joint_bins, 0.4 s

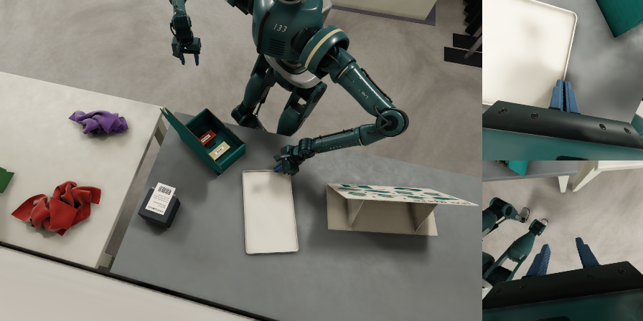R joints 48 63 -49 133 79 -104 17, 330 -248 182, 0 0 -100, 71 -70 0, 50. L joints 53 88 -99 123 52 -28 14, 324 325 22, 35 -28 -89, -60 -80 1, 2. Torso joints 420. Base. Camera 776 663 1289, -26 -33 -91, -77 64 -1

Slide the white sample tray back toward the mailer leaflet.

128 128 128 128 128 128 128 116 154 104 124 94 141 114 160 0 128 128 128 128
